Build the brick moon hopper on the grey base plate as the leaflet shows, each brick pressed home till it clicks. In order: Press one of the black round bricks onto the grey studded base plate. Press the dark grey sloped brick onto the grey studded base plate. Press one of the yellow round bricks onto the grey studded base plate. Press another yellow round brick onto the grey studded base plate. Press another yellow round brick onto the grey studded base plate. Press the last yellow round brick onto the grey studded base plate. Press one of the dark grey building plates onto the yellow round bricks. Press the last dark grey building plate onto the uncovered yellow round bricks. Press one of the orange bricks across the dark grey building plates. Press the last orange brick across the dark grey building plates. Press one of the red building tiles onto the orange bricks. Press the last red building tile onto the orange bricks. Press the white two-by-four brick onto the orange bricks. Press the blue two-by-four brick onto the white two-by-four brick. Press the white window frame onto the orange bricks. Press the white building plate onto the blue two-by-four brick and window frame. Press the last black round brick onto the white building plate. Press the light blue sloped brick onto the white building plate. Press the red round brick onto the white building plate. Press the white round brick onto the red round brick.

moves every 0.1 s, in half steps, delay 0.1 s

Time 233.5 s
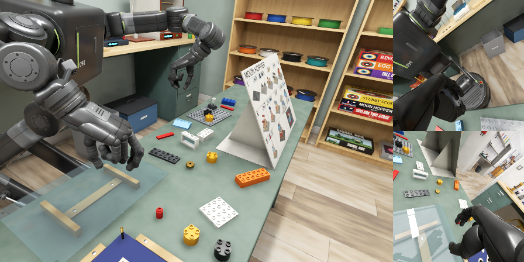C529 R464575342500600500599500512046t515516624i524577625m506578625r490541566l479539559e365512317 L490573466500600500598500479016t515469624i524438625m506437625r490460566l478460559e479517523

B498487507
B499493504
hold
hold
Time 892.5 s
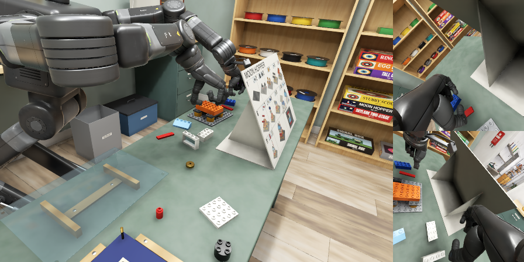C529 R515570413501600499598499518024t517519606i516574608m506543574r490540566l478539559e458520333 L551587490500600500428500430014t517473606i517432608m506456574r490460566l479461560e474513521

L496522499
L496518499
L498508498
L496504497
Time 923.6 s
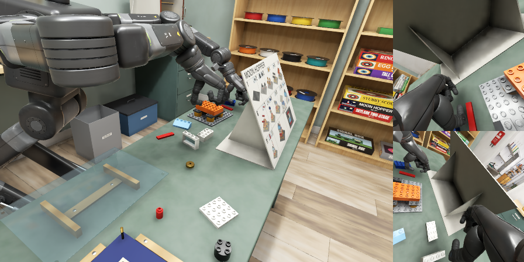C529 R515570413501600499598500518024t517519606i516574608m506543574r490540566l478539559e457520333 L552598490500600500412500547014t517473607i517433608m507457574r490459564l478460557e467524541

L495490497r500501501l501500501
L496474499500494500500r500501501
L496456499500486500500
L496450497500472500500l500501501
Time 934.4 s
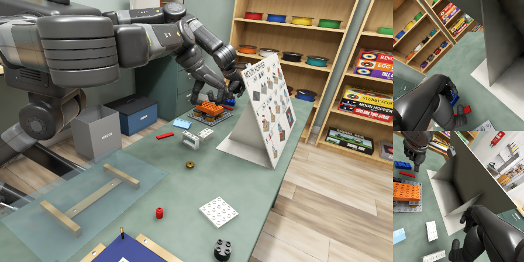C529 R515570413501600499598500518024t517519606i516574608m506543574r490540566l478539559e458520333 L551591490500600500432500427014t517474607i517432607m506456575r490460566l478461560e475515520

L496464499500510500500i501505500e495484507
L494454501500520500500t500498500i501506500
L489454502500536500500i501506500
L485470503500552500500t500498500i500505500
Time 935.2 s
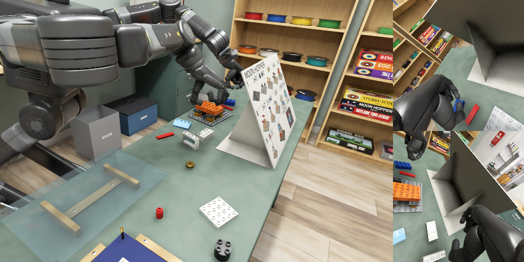C529 R515570413501600499598500518024t517519606i516574608m506543574r490540566l478539559e458520333 L548581492500600500406500465000t517466607i519446609m506456575r490460566l478461560e468508534

L485498503500568498500t500497500
L483500505500566500500t500497500
L483502505500564500500t500497500e483526533
L485504505500560500500t500496500e487526526
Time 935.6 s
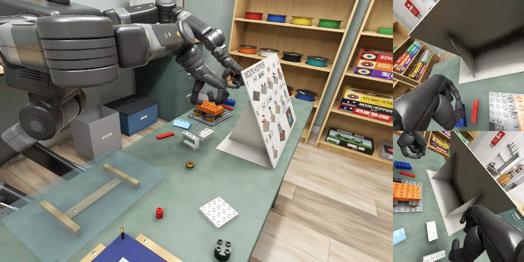C529 R515570413501600499598499518024t517519606i516574608m506543574r490540566l478539559e458520333 L546581493500600500401500511000t517462607i519449608m506456575r490460566l478461560e462511545

L487514504500548500500t500495500
L489530502500534500500t500498499i500503499m500500499r500500499l501500499
L492548498500518500500t501498498m500500497r500500497l501500498
L494558499500508500500i501503498l500500497
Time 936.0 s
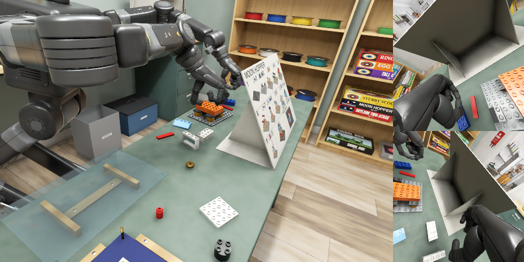C529 R515570413501600499598499518024t517519606i516574608m506543574r490540566l478539559e457520333 L544583494500600500410500544000t517460607i519448608m506456574r490460566l479461560e459515549

L495550497m500500497r500500497
L495532497m500500497r500499498l500500498
L495514497m500500497r500499498
Ll500499498
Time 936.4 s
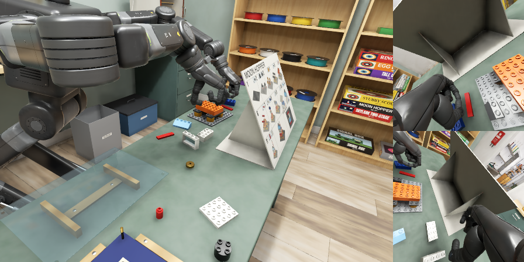C529 R515570413501600499598500518024t517519606i516574608m506543574r490540566l478539559e457520333 L543593494500600500412500547000t518460606i520449608m506456570r490460562l478460557e460520549

hold
L496500497r500500499
Lt500498499
hold
hold
Lt500499499
Li500501499
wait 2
L496514497
L496528497
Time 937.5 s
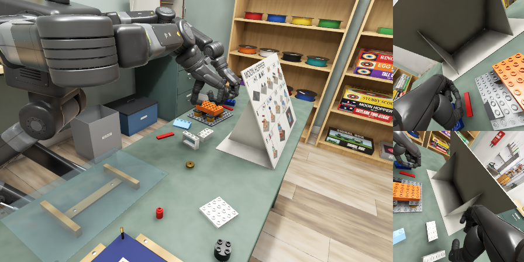C529 R515570413501600499598500518024t517519606i516574608m506543574r490540566l478539559e457520333 L543593494500600500412500547000t517461606i520449607m507456569r490459560l478460555e461520549

L495542497e513524488
L495542497i500502499e513524488
L495538495e510524490
L495530495
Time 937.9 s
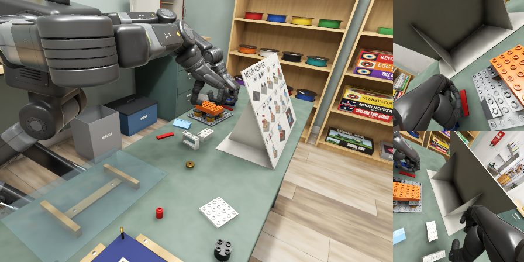C529 R515570413501600499598500518024t517519606i516574608m506543574r490540566l478539559e458520333 L544600494500600500412500547000t517461606i519449607m507456569r490459560l478460555e462522548

L495524497
L496518497
L501512496
L508510491t501496498i501502499m500500499
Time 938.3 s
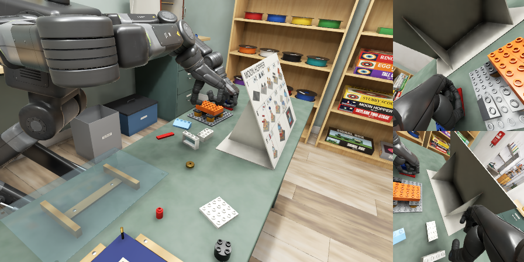C529 R515570413501600499598499518024t517519606i516574608m506543574r490540566l478539559e458520333 L544604494500600500412500547000t517461606i520450606m507456568r490459560l478460555e463525547

L523510484m500500498r500499498l501500499
L533510480t501495499i500503500m500500497l500500498
L528510481r500499498
L517510485l500499499
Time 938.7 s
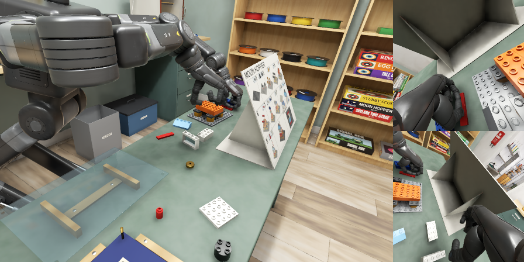C529 R515570413501600499598500518024t517519606i516574608m506543574r490540566l478539559e458520333 L549604492500600499412500547000t518461605i520450606m507456566r490458559l479459554e466527543

Lm500499499r499500499
L499508496
L495498497r500500499
L495486497t501496499
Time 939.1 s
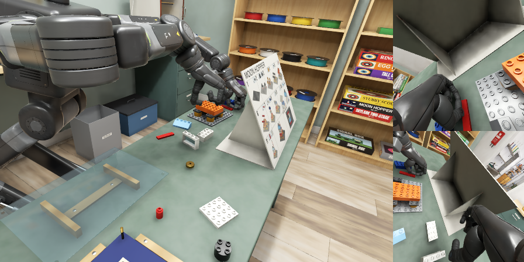C529 R515570413501600499598500518024t517519606i516574608m506543574r490540566l478539559e458520333 L552604490500600500412500547000t517461606i519450607m507455565r490458558l478459553e467528540

L495468497t501500499i500498499m500500502r500500501l501501501e498490500
L495456497t500507500i499489500m500503504r500500504l500500503
L493468496t500512501i498484500m500503506r500503505l500501504
Lt500511501i498486501m500500507r500502506
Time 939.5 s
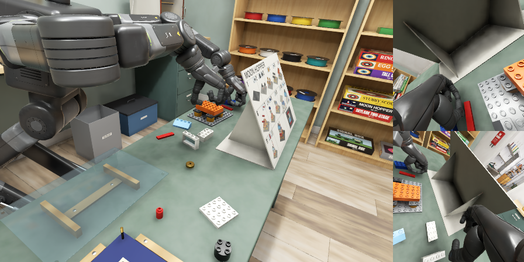C529 R515570413501600499598499518024t517519606i516574608m506543574r490540566l478539559e457520333 L552599490500600500412500547000t518462606i519447607m507456567r490458559l479459554e467524541

Lt500507500m499499506r500501505l500501502
Ll500500502
Lm500500501
L495496497
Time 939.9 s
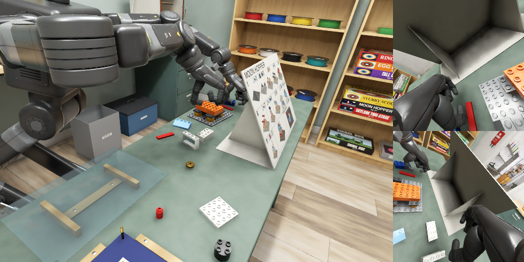C529 R515570413501600499598500518024t517519606i516574608m506543574r490540566l478539559e458520333 L552598490500600500412500547013t518473606i517433608m506457574r490460566l478460558e467524541

L496490497
L496474497500494500500l501501501
L496456497500486500500
L495450497500472498500
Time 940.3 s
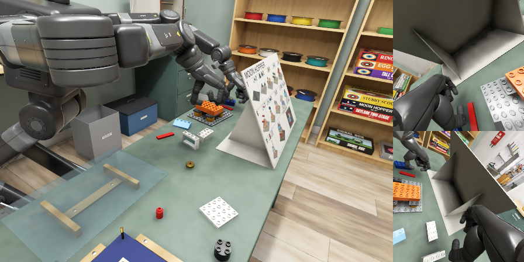C529 R515570413501600499598500518024t517519606i516574608m506543574r490540566l478539559e457520333 L552594490500600500410500545014t518473606i517433608m506457574r490460566l478460559e466523541

L495460497500456500500e503460484
L493478496502444500500
L495490497502436500500
L495498497500434500500
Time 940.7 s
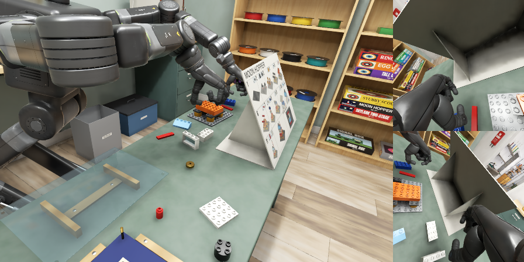C529 R515570413501600499598499518024t517519606i516574608m506543574r490540566l478539559e457520333 L551587490500600500401500515014t518473606i517433608m506457574r490460566l479461559e466513539

L496500497500432500500
L495502497500432500500e524496450
L495502497500432500500
L495500497500434500500
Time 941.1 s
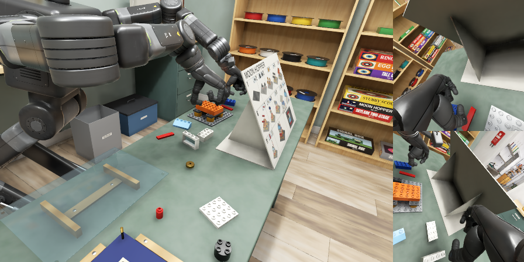C529 R515570413501600499598500518024t517519606i516574608m506543574r490540566l478539559e458520333 L551587490500600500405500468014t518473606i517433608m506457574r490460566l479461559e470510532

L495500497500436500500
L495502497500444500500
L496504499502458500500
L496510499502474500500
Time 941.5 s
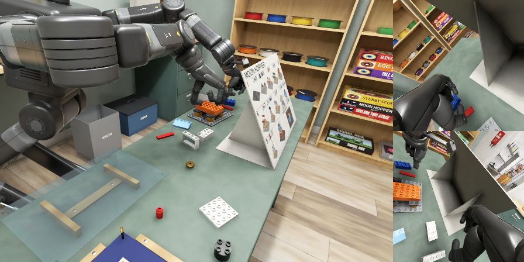C529 R515570413501600499598500518024t517519606i516574608m506543574r490540566l478539559e458520333 L551587490500600500426500433014t518473606i517433608m506457574r490460566l479461559e474511522

L496516497500488500500
L496520497e506516489
L498516500
L498510500
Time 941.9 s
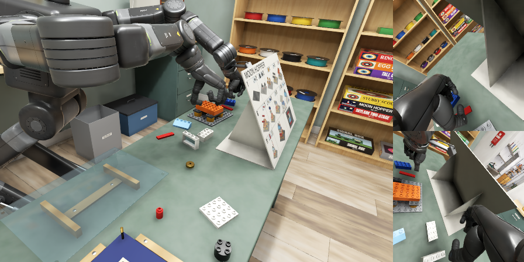C529 R515570413501600499598500518024t517519606i516574608m506543574r490540566l478539559e458520333 L551590490500600500432500427014t518473606i517433608m506457574r490460566l479461559e475512519

hold
L496502497
hold
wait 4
L496492499t500495500i501505500
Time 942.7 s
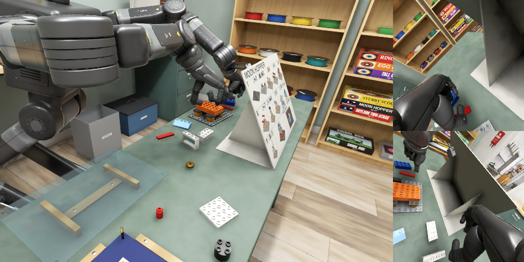C529 R515570413501600499598500518024t517519606i516574608m506543574r490540566l478539559e458520333 L551591490500600500432500427014t518473606i517433608m506457574r490460566l479461559e475513518

L496482499500502500500
L494464499500508500500i501505500
L492452500500520500500i500505500
L489454502500536500500t500499500i500505500
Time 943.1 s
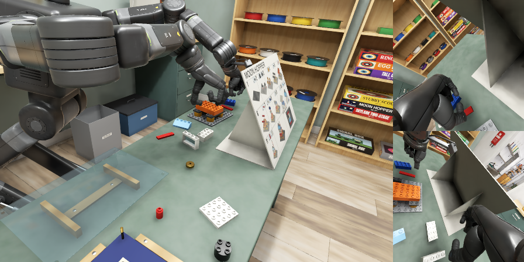C529 R515570413501600499598500518024t517519606i516574608m506543574r490540566l478539559e458520333 L551587490500600500429500429006t518469606i518438608m506457574r490460566l479461559e474511519

L487468504500552500500t500498500i500505500
L485486505500560500500t500497500i501505500e474496560
L485496505500566500500t500496500i501505500e472500560
L483500505500568500500i501505500
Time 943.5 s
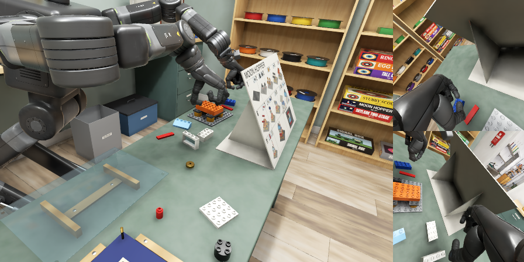C529 R515570413501600499598500518024t517519606i516574608m506543574r490540566l478539559e458520333 L548581491500600500409500459001t518466606i519444608m506457574r490460566l479461559e469506530

L483500505500568500500t500497500i500504499
L483500505500568500500t500497500
L485500505500566500500t500497500
L483500505498564500500t500496500i500501500e482528537
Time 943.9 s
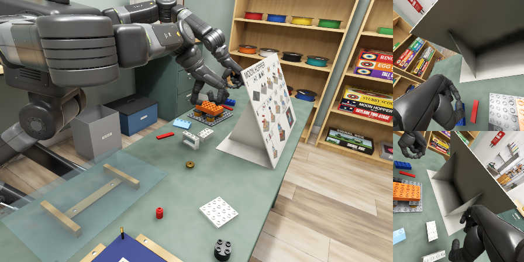C529 R515570413501600499598500518024t517519606i516574608m506543574r490540566l478539559e458520333 L546581493500600500400500506000t518462607i519448608m507457574r490460566l479461559e463508541

L483504505500560500500t500495500e484530531
L487514504500548498500t500500499e494534519
L490528500500534498500t500498498i500503498m500500499r500500498l500500499
L492550498500518500500i501504498m500500497r500500497l500500498
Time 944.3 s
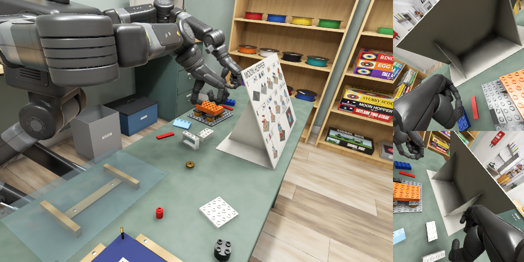C529 R515570413501600499598499518024t517519606i516574608m506543574r490540566l478539559e457520333 L544582494500600500409500542000t517461607i519448608m507457574r490460566l479461559e459512548

L495558497t501496498i501504498m500500497r500500497l500500497
L495550497t500497499i500503499m500500497r500500497
L495532497i500502499m500500497r500499498l500499498
Lr500499498
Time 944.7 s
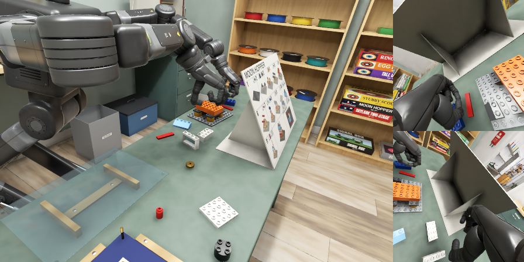C529 R515570413501600499598500518024t517519606i516574608m506543574r490540566l478539559e457520333 L543592494500600500411500546000t517460606i519449608m507457570r490460562l479461556e460518548

L495504497m500499498
hold
Lt501498499
hold
Li501501499
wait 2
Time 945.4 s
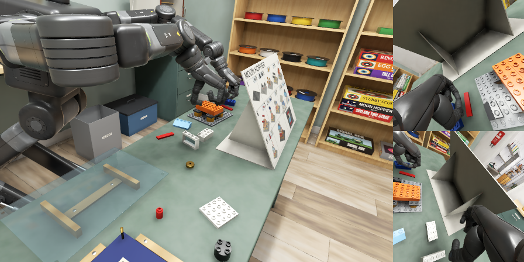C529 R515570413501600499598500518024t517519606i516574608m506543574r490540566l478539559e457520333 L543593494500600500411500546000t518460606i519449608m507456568r490459561l478460555e461518548

hold
L496514497i500502499
L498528498500502500500
L496540497
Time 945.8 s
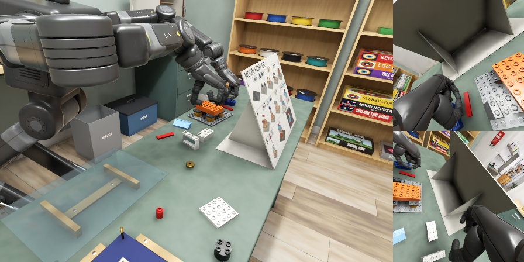C529 R515570413501600499598499518024t517519606i516574608m506543574r490540566l478539559e457520333 L543595494500600500411500546000t518460606i520449608m507456568r490459561l478460555e461519548

L496542497e513526488
L495538497
L495528497t500499499
L495522497
